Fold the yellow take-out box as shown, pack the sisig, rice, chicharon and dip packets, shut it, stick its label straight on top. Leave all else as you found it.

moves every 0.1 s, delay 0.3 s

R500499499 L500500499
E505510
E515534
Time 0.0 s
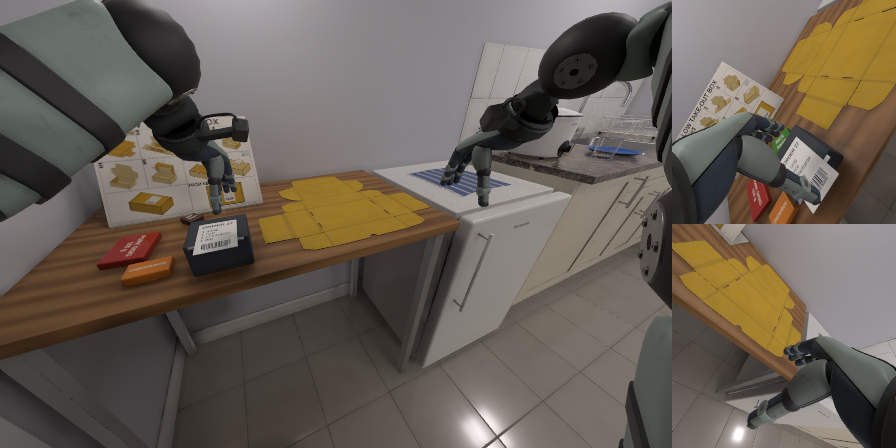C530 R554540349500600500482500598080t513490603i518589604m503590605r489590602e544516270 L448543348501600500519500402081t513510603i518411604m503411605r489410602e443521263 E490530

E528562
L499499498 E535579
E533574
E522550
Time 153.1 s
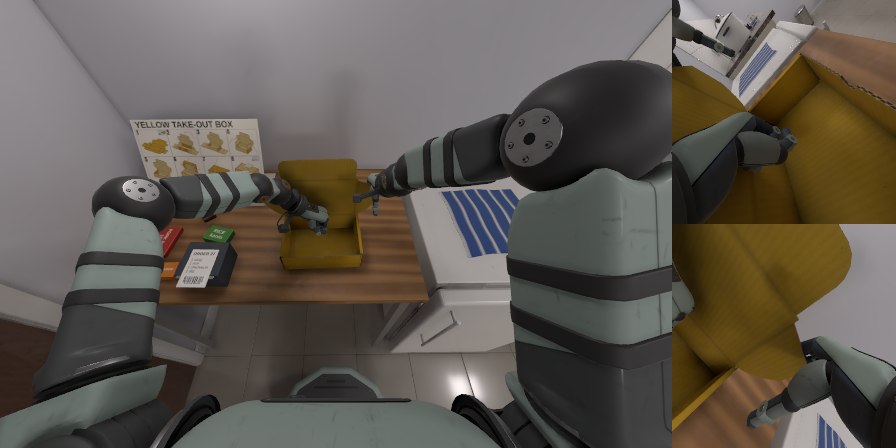C552 R524623369499600509488491599080t513489603i518589604m503589605r489590602e543527291 L485649359500600497402500480000t529445586i517464553m505466554r492468549e425566307 E500552

Lt489549520i501468550m499478545r498487543
Lt486553511i502448539m499450543r498458550
Lt488541501i500449514m499453526r498443536
Lt492522496i499471498m500469507r499453512
Li499488497m500483500r500476499
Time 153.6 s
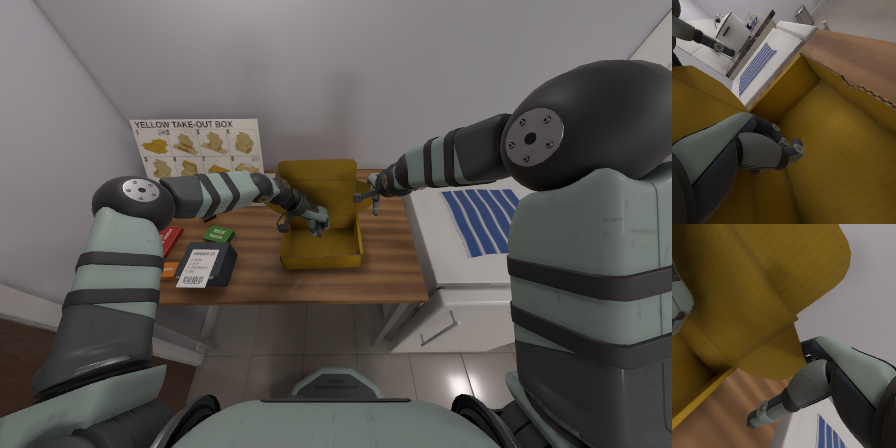C552 R524623369499600509488491599080t513489603i518589604m503589605r489590602e543527291 L485649359500600496402500480000t526469603i517463591m505464580r492472567e425566307 E500552

Lr500490498
hold
Lt500501500
L500504498r500499500
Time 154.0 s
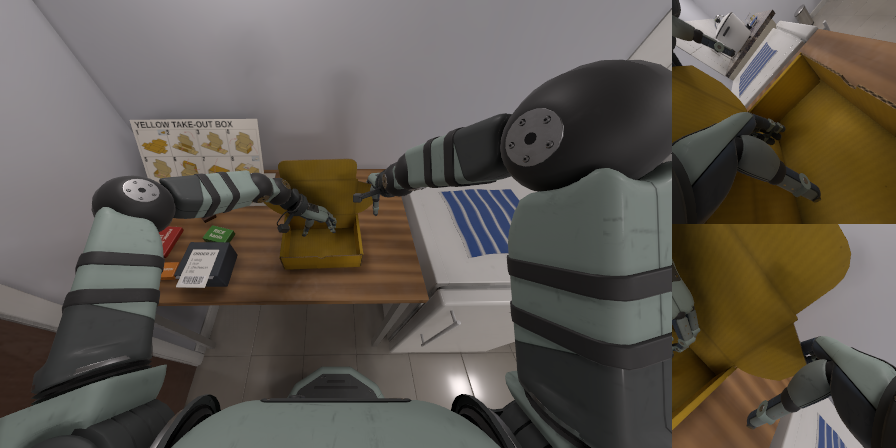C552 R524623369499600509488491599080t513489603i518589604m503589605r489590602e543527291 L485649359500600496402500480081t513509604i517413605m504414606r490413603e425566307 E500552

L499516497500499500500e499515502
L499524497500498500500
L499520498
L500512499
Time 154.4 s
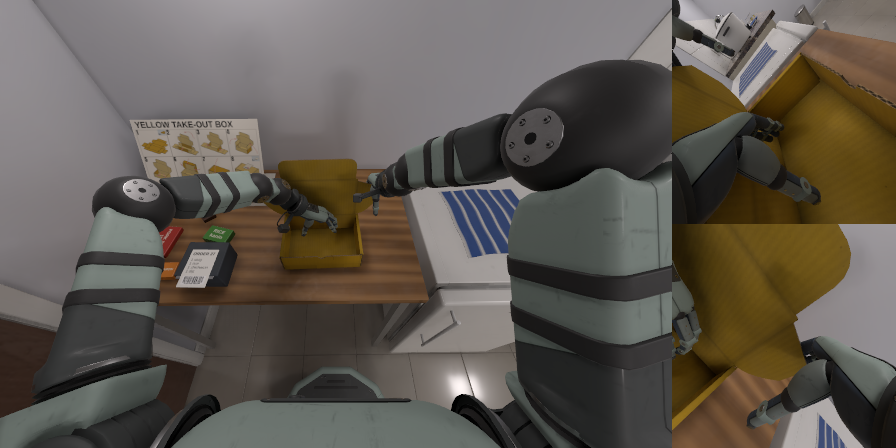C552 R524623369499600509488491599080t513489603i518589604m503589605r489590602e543527291 L485651359500600496402500480081t513511603i518411604m503410605r490410602e425568307 E500552

L501509498
R502499494 L501509498
R505500481500499500500 L500510498
R507501471500497500500 L499513498
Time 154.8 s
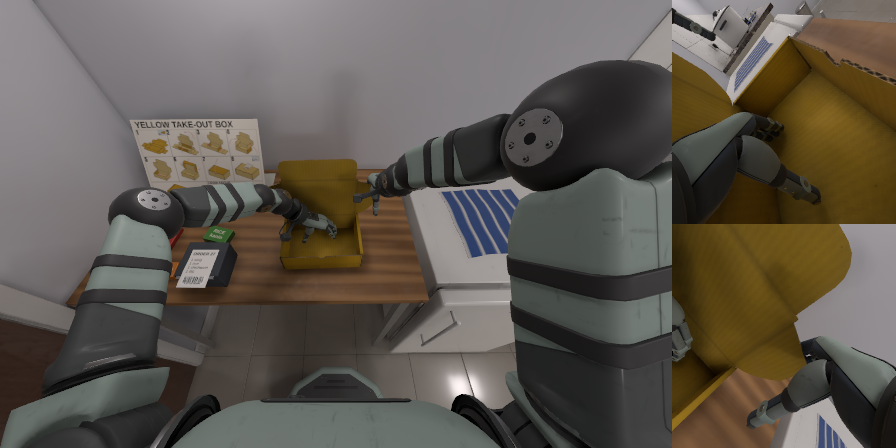C552 R524623369499600509488491599080t513489603i518589604m503589605r489590602e543527291 L485659359501600496402500478081t513510603i518411604m503410605r490410602e425573308 E500552

R506501470502497500500
R503502474503497501500 Lm499498501
R497503477503496501500i500498501
R492503480503496501500
